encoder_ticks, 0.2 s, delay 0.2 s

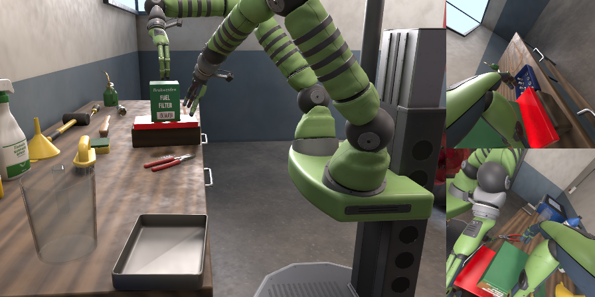R joints 3 27 15 70 11 84 -87, 618 -179 250, 0 0 -100, -12 99 0, 118, tips 15 -28 141, 23 110 144, 6 110 144. L joints -23 35 26 106 -56 20 -6, 538 -178 117, 42 3 -91, -10 99 -2, 118, tips 15 45 130, 23 -128 133, 6 -128 132. Torso joints 391. Camera 511 1137 374, -7 -95 -29, -100 8 0
2078,2359,2215,2848,2170,3008,1060,118,15,-28,141,23,110,144,6,110,144,1789,2443,2345,3252,1407,2275,1982,118,15,45,130,23,-128,133,6,-128,132,391

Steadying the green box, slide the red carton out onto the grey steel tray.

2087,2361,2214,2876,2170,2982,1045,118,15,-28,141,23,110,144,6,110,144,1783,2459,2324,3250,1389,2256,1992,118,15,46,130,23,-128,133,6,-128,132,391
